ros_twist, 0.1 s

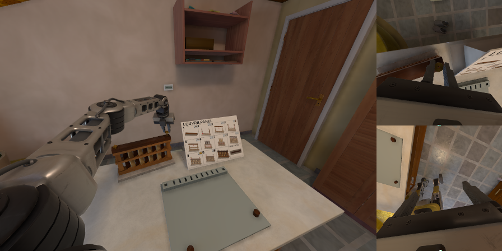R 320 -220 411, 0 0 -100, 0 -100 0, 110. L 562 592 234, 28 18 -94, 58 -82 1, 21. Base. Head 39 25. Camera 112 58 584, 70 57 -42, 63 -78 0

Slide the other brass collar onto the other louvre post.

right_twist: {linear: {x: 0.000, y: 0.000, z: 0.000}, angular: {x: 0.00, y: 0.00, z: 0.00}}
right_gripper: {position: 0.110}
left_twist: {linear: {x: 0.002, y: -0.002, z: -0.032}, angular: {x: 0.00, y: 0.00, z: 0.00}}
left_gripper: {position: 0.016}
cmd_vel: {linear: {x: 0.000, y: 0.000}, angular: {z: 0.00}}
head: {pan: 0.00, tilt: 0.00}
